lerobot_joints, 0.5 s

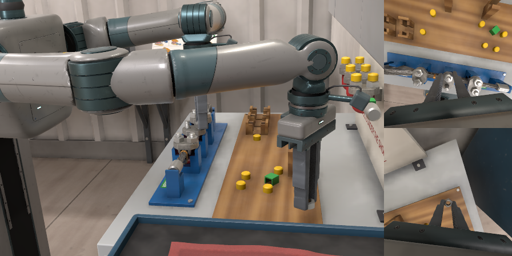R joints 93 22 -90 44 -89 93 -132, 808 -270 53, 0 0 -100, -43 -90 0, 23. L joints 96 21 -86 107 -83 95 -72, 540 30 94, 0 0 -100, 37 -93 0, 32. Torso joints 612. Camera 818 -1006 447, -27 91 -33, 96 26 -6
{"right_j1.pos": 92.9, "right_j2.pos": 21.8, "right_j3.pos": -90.0, "right_j4.pos": 44.2, "right_j5.pos": -88.9, "right_j6.pos": 92.6, "right_j7.pos": -132.2, "right_grip.pos": 18, "left_j1.pos": 95.9, "left_j2.pos": 21.0, "left_j3.pos": -85.7, "left_j4.pos": 106.8, "left_j5.pos": -83.3, "left_j6.pos": 94.6, "left_j7.pos": -72.2, "left_grip.pos": 25, "t1.pos": 612.4}

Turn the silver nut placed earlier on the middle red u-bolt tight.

{"right_j1.pos": 92.9, "right_j2.pos": 21.8, "right_j3.pos": -90.0, "right_j4.pos": 44.2, "right_j5.pos": -88.9, "right_j6.pos": 92.6, "right_j7.pos": -132.2, "right_grip.pos": 1, "left_j1.pos": 97.4, "left_j2.pos": 21.5, "left_j3.pos": -87.4, "left_j4.pos": 107.6, "left_j5.pos": -82.4, "left_j6.pos": 92.9, "left_j7.pos": -37.1, "left_grip.pos": 0, "t1.pos": 611.4}
